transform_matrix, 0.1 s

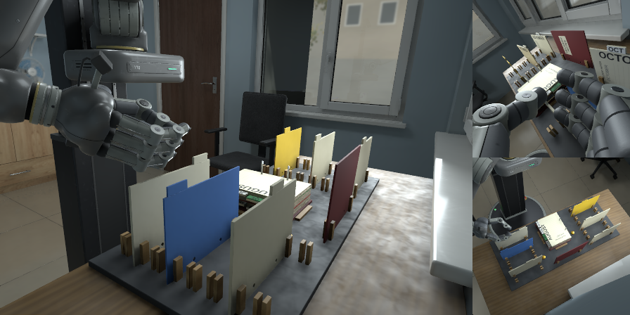R 440 -195 233, 42 86 -29, 71 -51 -48, 10, tips 0 -18 176, 30 16 178, 0 16 178, -30 16 178. Base. Camera 827 -574 342, -52 81 -27, 84 55 4
matrix: 0.565 0.710 0.421 0.440 0.005 -0.513 0.859 -0.195 0.825 -0.483 -0.293 0.233; gripper: 0.010; thumb: 0.000 -0.018 0.176; index: 0.030 0.016 0.178; middle: 0.000 0.016 0.178; ring: -0.030 0.016 0.178
base: 0.000 0.000 0.000

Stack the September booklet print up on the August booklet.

matrix: 0.457 0.827 0.328 0.449 0.188 -0.450 0.873 -0.229 0.869 -0.338 -0.361 0.229
